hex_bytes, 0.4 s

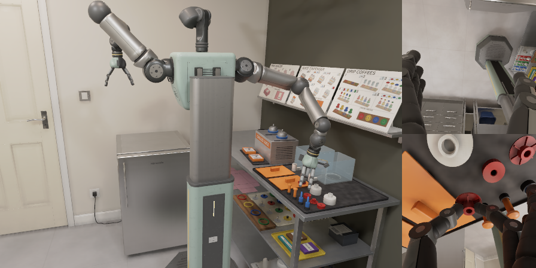R 559 643 1394, -20 98 5, -23 0 -97, 12, tips 0 -16 144, 23 84 143, 0 14 146, -23 87 141. L -479 163 1668, 0 100 0, 96 0 30, 126, tips 0 76 145, 23 -74 147, 0 -74 147, -23 -74 147. Base. Camera 728, 0 27 96, 100 -1 0

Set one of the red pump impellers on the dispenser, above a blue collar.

7337FA45F80B7F67F8FFD8008177F58007EF8088007F27FF800800800800800800800800800000800800800800800800800800800800800800800800800
